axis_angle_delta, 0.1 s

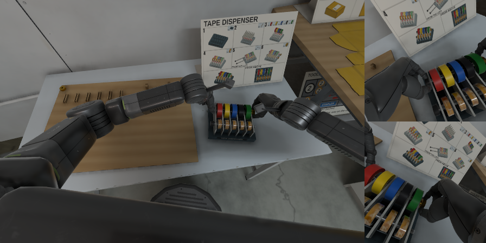R 478 -238 64, 9 14 -99, 99 5 10, 10, tips 15 30 124, 15 63 125, 7 45 63, -10 43 56, -22 42 51. L 472 -67 67, -16 -38 -91, -98 -5 19, 4, tips 16 -35 124, 15 -64 125, 7 -45 63, -11 -43 56, -22 -42 51. Base. Head 7 58. Camera 78 7 622, 50 7 -87, 12 -99 -1

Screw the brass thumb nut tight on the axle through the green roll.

right position: -0.1 0.0 0.1; rotation: 0.05 1.00 0.02 2.8; gripper: 0.0; thumb: 0.3 2.8 -1.1; index: 0.6 -2.8 -1.2; middle: 0.0 0.0 0.0; ring: 0.0 0.0 0.0; little: 0.0 0.0 0.0
left position: -0.1 0.1 -0.3; rotation: 0.03 -1.00 0.01 2.6; gripper: 0.0; thumb: 0.3 -3.2 -1.5; index: 0.7 3.4 -1.7; middle: 0.0 0.0 0.0; ring: 0.0 0.0 0.0; little: 0.0 0.0 0.0
base: 0.0 0.0 0.0
head: -0.2 0.0
